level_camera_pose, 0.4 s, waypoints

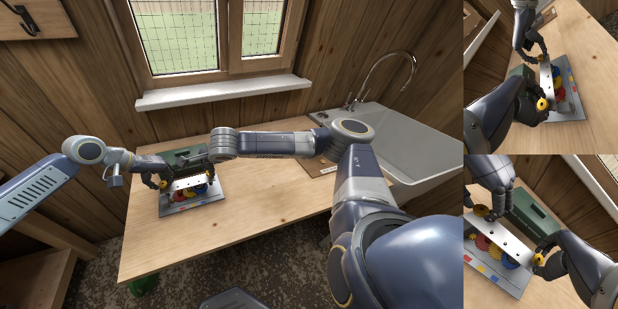R -82 456 388, 1 100 -1, -46 1 89, 24, tips 13 25 125, 24 66 126, 5 64 125, -10 41 56, -22 41 51. L -238 456 333, 0 100 0, -80 0 -60, 25, tips 14 -27 124, 24 -67 125, 5 -67 125, -10 -43 56, -22 -42 50. Base. Head -18 43. Camera 545, 0 69 72, 100 0 0
R479614347501600499454501589024t500500500i500500500m500500500r500500500l500500500 L441614333500600500420500440025t500500500i500500500m500500500r500500500l500500500 B500500500 E500500

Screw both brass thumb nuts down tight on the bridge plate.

R479614347500600500409500542036t501496499i500507499m501508499r500499508l500499505 L441614333500600499473499404034t500505500i500495500m501495500r500503508l500502504
